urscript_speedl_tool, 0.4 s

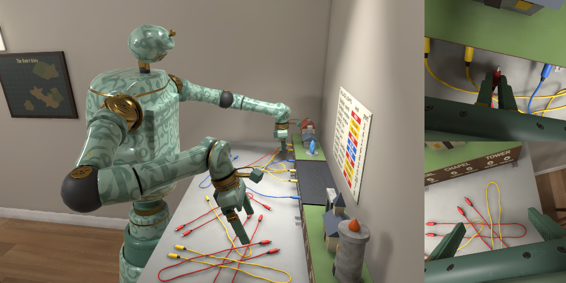R 68 469 609, 37 93 -8, -21 0 -98, 110. L 344 587 1348, 10 99 -3, -21 -1 -98, 11. Base. Camera 641, -2 36 93, 100 5 0

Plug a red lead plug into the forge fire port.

speedl(in_tool([0.000, 0.000, 0.000, 0.00, 0.00, 0.00]), a=5) # right
rq_move(0) # right
speedl(in_tool([0.015, -0.001, 0.025, 0.00, 0.01, -0.01]), a=5) # left
rq_move(255) # left
set_base([0.000, 0.000, 0.000])
